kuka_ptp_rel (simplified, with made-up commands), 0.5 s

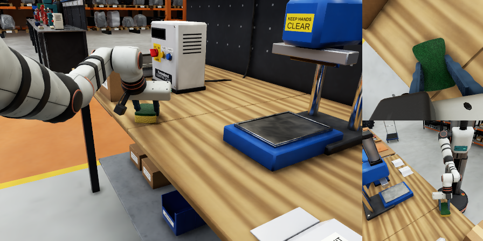R joints 56 -14 45 -7 -69 -3, 672 -86 884, 52 11 -85, 22 -98 0, 46. Torso joints 742. Camera -71 -432 1175, 89 26 -37, 28 -96 1

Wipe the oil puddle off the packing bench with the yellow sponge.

PTP_REL {A1 0.35, A2 6.15, A3 0.85, A4 6.06, A5 -0.94, A6 -4.74}
GRIP(45.4)
